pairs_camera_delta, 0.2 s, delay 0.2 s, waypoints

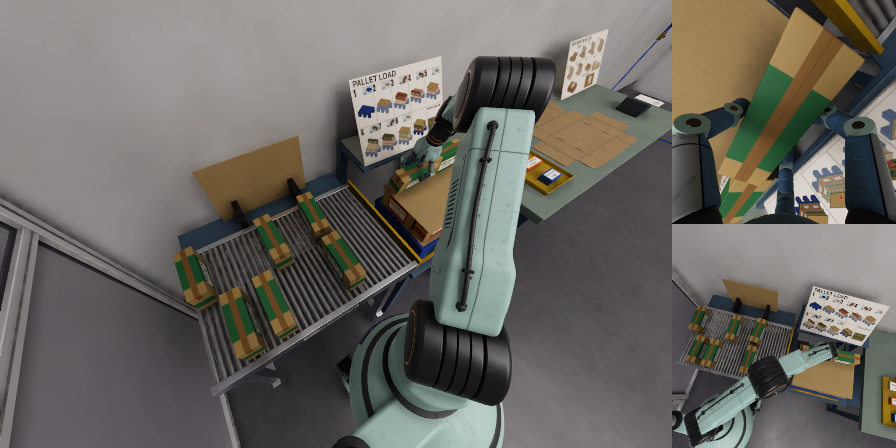R 295 -212 885, -14 39 91, -51 -82 27, 63, tips 0 -50 147, 28 20 145, -28 20 145. Base. Head -31 55. Camera 748, 0 -57 -82

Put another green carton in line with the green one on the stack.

position x=+0 y=-2 z=-6 rotation rx=+0.0 ry=+0.2 rz=-0.1 grip=+39 thumb thumb_x=+0 thumb_y=-8 thumb_z=+0 index index_x=+21 index_y=+9 index_z=+1 middle middle_x=-22 middle_y=+9 middle_z=+1 | base forward=+0 left=+0 turn_left=+0.0 | head pan=+0.0 tilt=-0.3
